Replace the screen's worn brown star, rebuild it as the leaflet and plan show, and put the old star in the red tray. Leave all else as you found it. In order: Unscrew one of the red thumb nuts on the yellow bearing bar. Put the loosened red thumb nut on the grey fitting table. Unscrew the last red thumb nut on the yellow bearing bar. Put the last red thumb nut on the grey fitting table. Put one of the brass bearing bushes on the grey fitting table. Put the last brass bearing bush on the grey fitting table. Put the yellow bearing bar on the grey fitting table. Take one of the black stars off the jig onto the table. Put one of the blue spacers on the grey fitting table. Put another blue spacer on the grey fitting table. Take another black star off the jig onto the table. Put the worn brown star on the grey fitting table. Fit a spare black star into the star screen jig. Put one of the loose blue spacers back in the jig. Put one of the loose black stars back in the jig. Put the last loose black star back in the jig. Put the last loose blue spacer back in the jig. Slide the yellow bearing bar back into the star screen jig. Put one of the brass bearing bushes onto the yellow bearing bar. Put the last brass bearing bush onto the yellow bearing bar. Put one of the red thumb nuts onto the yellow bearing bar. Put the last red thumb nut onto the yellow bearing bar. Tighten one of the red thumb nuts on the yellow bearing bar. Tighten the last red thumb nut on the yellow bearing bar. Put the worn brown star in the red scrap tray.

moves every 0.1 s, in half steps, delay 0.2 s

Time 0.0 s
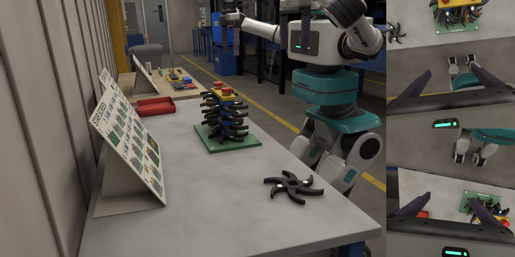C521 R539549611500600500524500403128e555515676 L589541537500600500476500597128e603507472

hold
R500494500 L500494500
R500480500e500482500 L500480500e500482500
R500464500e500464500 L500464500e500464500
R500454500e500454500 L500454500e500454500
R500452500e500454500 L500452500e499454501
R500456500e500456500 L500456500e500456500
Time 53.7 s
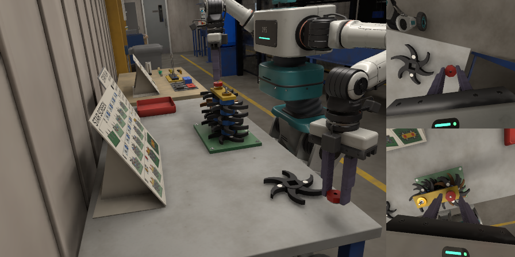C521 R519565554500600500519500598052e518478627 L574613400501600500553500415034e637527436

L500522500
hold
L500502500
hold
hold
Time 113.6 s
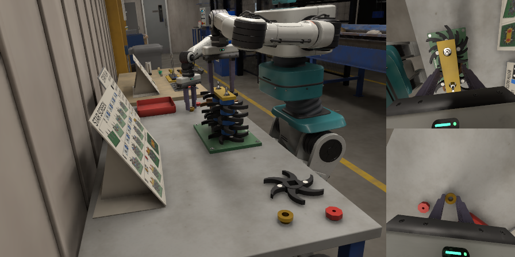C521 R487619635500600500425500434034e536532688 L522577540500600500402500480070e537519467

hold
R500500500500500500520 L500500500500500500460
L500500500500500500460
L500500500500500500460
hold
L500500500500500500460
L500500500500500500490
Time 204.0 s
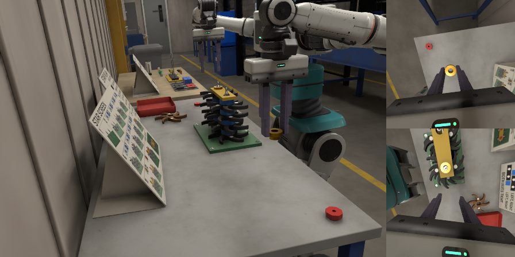C521 R513561583500600499400500506052e512510660 L542569421500600499402499479035e613524429

R476502608503482500500 L482480610
R476502608503482500500 L481488612
R476506605501480499500 L482494613
R475512603500478500500 L482498613e441494503
R475522603501478501500 L481500614e434492505
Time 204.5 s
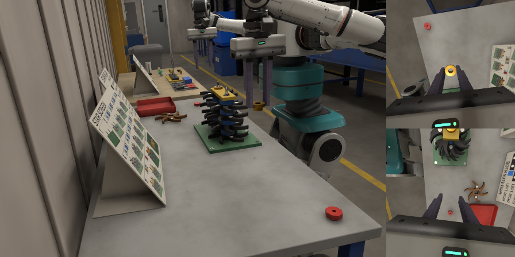C521 R506562612500600500401500488052e530517683 L537562450500600499402499479035e602524428

R477530600503478500500 L481502614e423488511
R478542596503476500500 L481502612e416492516
R478554590501474501500 L481500612e413486522
R482568580501474501500 L482500613e415472529
R486580570501474501500 L484500611e416464537
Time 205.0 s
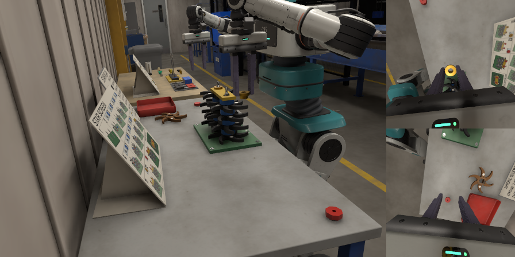C521 R500570640500600500406500466052e549523695 L532562480500600499402500479035e580521432

R488590556501474501500 L482500610e415460547
R490596542501474501500 L481500612e412468556
R493596529500478500500 L482500607e418478558
R495590517500482500500 L484500596e428482562
R498572509500486503500 L487498577
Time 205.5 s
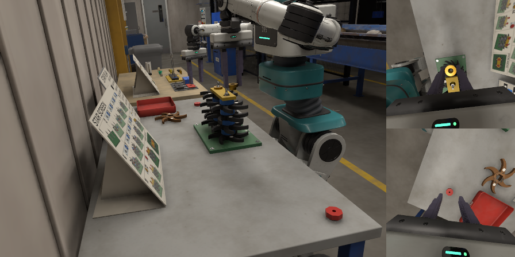C521 R496594655500600500417500445052e558526698 L528563510500600499402500480035e556511446

R499550501500490503500 L490500553
R500528500 L495500530
R500510500500498500500
hold
L500500500
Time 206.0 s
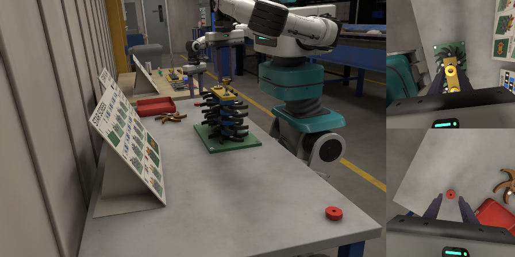C521 R496609657500600500422500437052e557527698 L525562526500600500402500479035e547509455

hold
hold
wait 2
R499520499 L500516500
R497538500 L499534501
R499542501 L497540500
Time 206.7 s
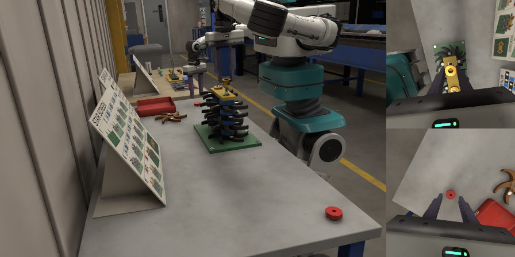C521 R496612657500600500423500437052e557527698 L526565526500600500402500480035e547510455

R500538500 L499534499
R500532500 L501526499
R500526500 L500520500
R500516500 L500520500
L500520500
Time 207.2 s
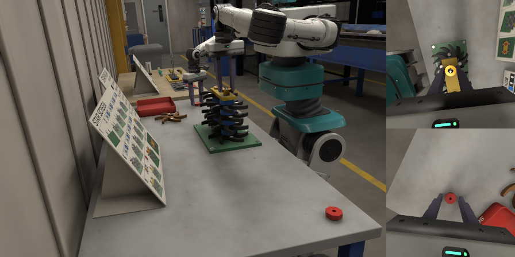C521 R495620657500600500423500437052e554529697 L525573526500600500402500480035e546515454

L500520500
R500502500500498500460
R500502500500498500460
R499500501500500500460
R497500500500500500460
